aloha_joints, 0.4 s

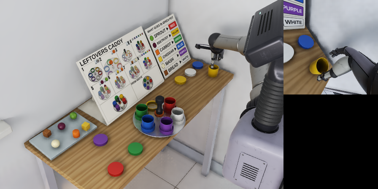R joints 123 67 17 49 -89 -51 72, 423 -684 74, 0 0 -100, 7 -100 0, 74, tips 12 -4 105, 20 82 106, 5 82 105, -8 34 56. Torso joints 745. Base. Camera -5 694 950, 42 -67 -61, -85 -53 0
[2.148, 1.169, 0.297, 0.854, -1.545, -0.898, 1.251, 0.91, 0.012, -0.004, 0.105, 0.020, 0.082, 0.106, 0.005, 0.082, 0.105, -0.008, 0.034, 0.056, 0.745, 0.000, 0.000, 0.000]

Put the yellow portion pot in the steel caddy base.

[2.026, 1.147, 0.310, 0.837, -1.504, -0.827, 1.295, 0.62, 0.012, 0.008, 0.105, 0.020, 0.069, 0.106, 0.005, 0.068, 0.106, -0.008, 0.034, 0.056, 0.745, 0.000, 0.000, 0.000]
